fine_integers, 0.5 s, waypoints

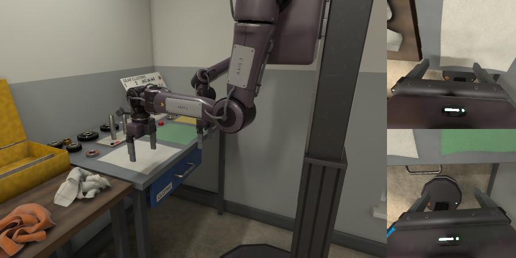R 356 -114 830, 3 -2 -100, 8 -100 3, 110. L 479 168 867, 0 0 -100, 0 -100 0, 110. Base. Camera -65 814 1237, 44 -84 -32, -89 -46 -1
35647,-11370,83047,31133,1190,388,11000,47930,16784,86715,-31413,2,25,11000,0,0,0

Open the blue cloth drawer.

35953,-9229,81074,29362,6313,1956,8500,47970,16826,86682,-31412,2,29,11000,-3,2,0
